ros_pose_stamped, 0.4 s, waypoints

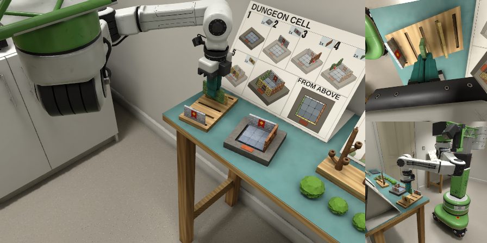R 758 24 86, 0 0 -100, 100 4 0, 6. Camera 140 -515 675, 51 56 -66, 74 -68 -1
pose: {position: {x: 0.7579, y: 0.0242, z: 0.0864}, orientation: {x: 0.692, y: 0.722, z: 0.001, w: 0.002}}
gripper: {position: 0.0058}

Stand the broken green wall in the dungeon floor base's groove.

pose: {position: {x: 0.7479, y: -0.0349, z: 0.1096}, orientation: {x: 0.870, y: 0.492, z: 0.001, w: -0.001}}
gripper: {position: 0.0003}
